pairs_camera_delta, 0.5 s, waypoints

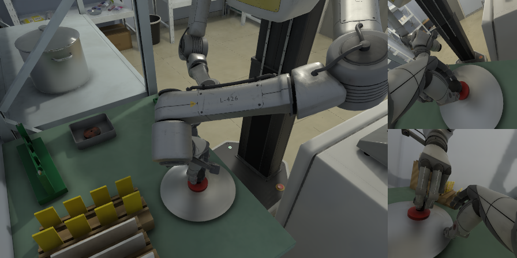R -46 91 786, -15 98 12, -73 -3 -68, 62, tips 12 12 134, 25 90 136, 6 89 135, -11 90 131. L 9 118 724, -1 75 66, -33 63 -71, 29, tips 15 -27 134, 26 -73 135, 7 -72 135, -11 -47 60. Base. Camera 1476, 0 -75 -66

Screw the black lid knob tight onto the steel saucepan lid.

R: position x=-2 y=+3 z=+3 rotation rx=-0.1 ry=-0.2 rz=+0.6 grip=+7 thumb thumb_x=-1 thumb_y=-7 thumb_z=+0 ring ring_x=+0 ring_y=+0 ring_z=+0 | L: position x=+1 y=+1 z=+1 rotation rx=-0.1 ry=+35.1 rz=+30.1 grip=-15 thumb thumb_x=+0 thumb_y=-24 thumb_z=-7 index index_x=-1 index_y=+11 index_z=-3 middle middle_x=-1 middle_y=+9 middle_z=-3 ring ring_x=+0 ring_y=+1 ring_z=+0 | base forward=+0 left=+0 turn_left=+0.0
